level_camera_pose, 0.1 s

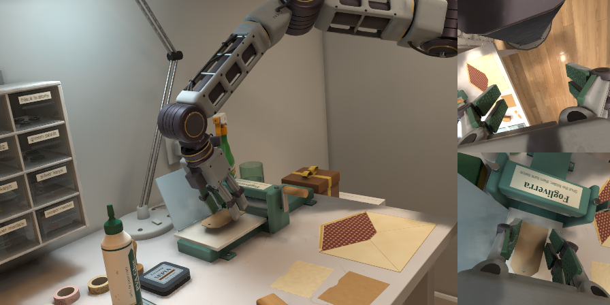R -43 366 933, 28 90 33, 75 1 -66, 55. L 494 123 677, 0 100 0, 75 0 -66, 112. Camera 444, -3 26 97, 99 11 0
R489591483528590533575501434055 L624531419500600500575500434112

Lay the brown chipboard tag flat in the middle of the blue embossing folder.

R489595482528590533575501434051 L623531419500600500575500434112
